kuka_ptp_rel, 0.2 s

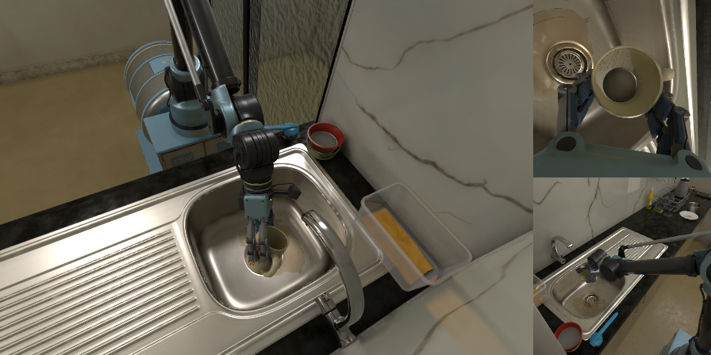R joints 1 16 124 -8 61 129, 975 -44 819, 47 -13 -88, 67 -59 45, 79. Camera 1203 -203 1474, -50 33 -80, 47 88 7

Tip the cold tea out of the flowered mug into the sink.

PTP_REL {A1 0.95, A2 1.68, A3 1.07, A4 5.43, A5 1.40, A6 2.82}
GRIP(59.5)
